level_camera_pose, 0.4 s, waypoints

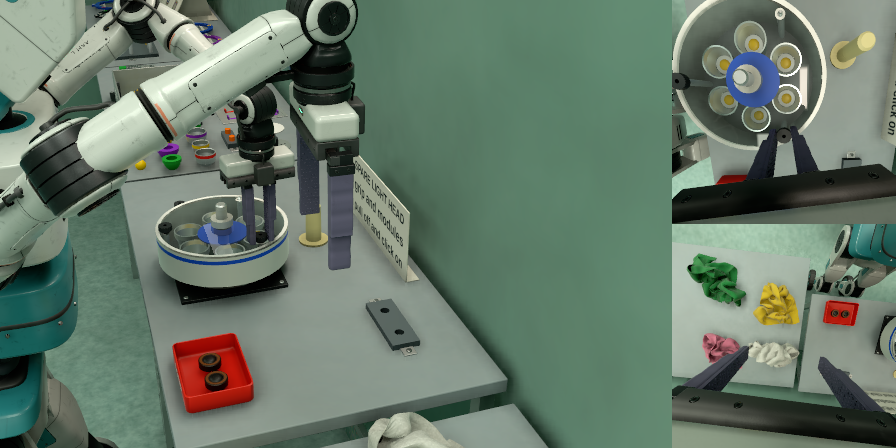R -15 462 855, 0 100 0, -27 0 96, 128. L -142 745 1355, 0 100 0, 91 0 42, 25. Camera 866, 0 47 88, 100 0 0
R496616464500600500473500596128 L464686589500600500591500542025

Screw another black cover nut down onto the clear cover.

L465686589500600500598500518015
